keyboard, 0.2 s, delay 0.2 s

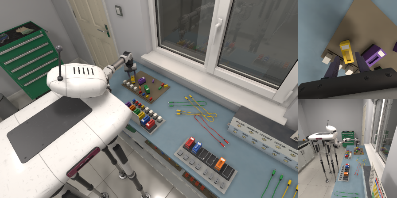R -267 1036 1228, 0 100 0, 100 0 8, 44. Base. Camera 1127, -8 75 66, 99 10 0

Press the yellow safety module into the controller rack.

> f1
